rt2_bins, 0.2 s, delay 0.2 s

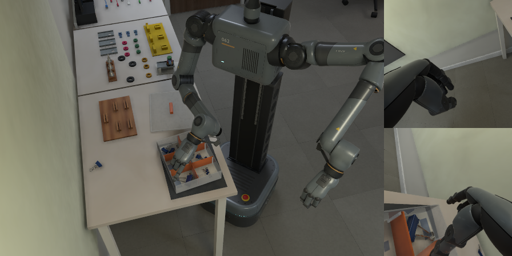R 531 -48 93, 21 -26 -94, 98 3 21, 70, tips 17 -13 122, 29 105 124, 6 44 74, -13 40 66. L 463 471 201, -1 -1 -100, -96 28 1, 15, tips 17 -31 123, 25 -63 125, 6 -63 125, -13 -41 67. Base. Camera 1275 521 1383, -56 -37 -74, -53 85 -3

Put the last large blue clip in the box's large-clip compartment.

0 132 115 135 128 131 137 114 128 140 129 127 116 128 128 128 128 128 128 128 128 128 128 128 128 128 214 128 128 128 128 128 128 128 128 128 128 128 128 128 128 128
